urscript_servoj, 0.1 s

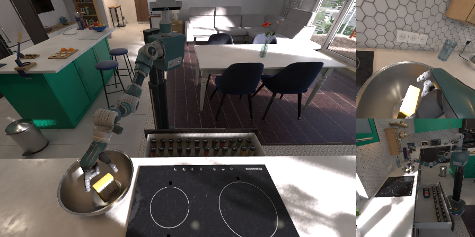R joints 29 47 30 68 6 -70 46, 498 -744 1005, 39 -8 -92, 11 -98 14, 65, tips 15 -8 124, 15 101 125, 6 44 74, -10 40 66, -22 39 59. Torso joints 723. Camera 925 -764 1554, -55 54 -64, 71 71 -1
servoj([0.5048, 0.8220, 0.5317, 1.1880, 0.0986, -1.2255, 0.8103])
rq_move(81)
set_thumb([0.015, -0.008, 0.124])
set_index([0.015, 0.101, 0.125])
set_middle([0.006, 0.044, 0.074])
set_ring([-0.010, 0.040, 0.066])
set_little([-0.022, 0.039, 0.059])
set_torso([0.723])

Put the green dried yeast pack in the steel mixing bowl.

servoj([0.5012, 0.8338, 0.5233, 1.2954, 0.0701, -1.2831, 0.8175])
rq_move(80)
set_index([0.015, 0.102, 0.125])
